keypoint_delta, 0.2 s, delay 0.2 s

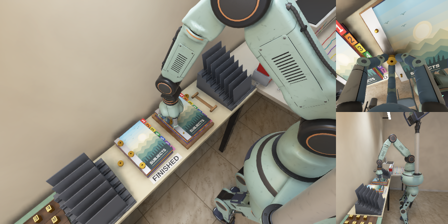R -29 730 457, -1 100 0, 98 1 -21, 18, tips 0 -18 147, 14 8 147, -15 8 147. Base. Camera 803, -5 82 57, 100 6 0

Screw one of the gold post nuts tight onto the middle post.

R501499500503499482493499518t500499500i500500500m499500500 B500500500
